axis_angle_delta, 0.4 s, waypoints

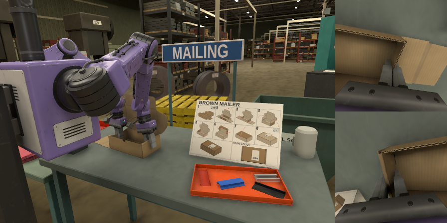R 474 -56 42, 0 -24 -97, -1 97 -24, 19. L 472 169 34, 1 0 -100, -1 100 0, 6. Base. Camera -247 -694 476, 78 57 -27, 58 -81 -4

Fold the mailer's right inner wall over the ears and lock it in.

right position: 0.4 0.1 -0.4; rotation: 1.00 0.01 0.01 11.1; gripper: 0.0
left position: 0.0 0.0 -1.3; rotation: 0.26 0.96 -0.03 0.4; gripper: 0.0
base: 0.0 0.0 0.0
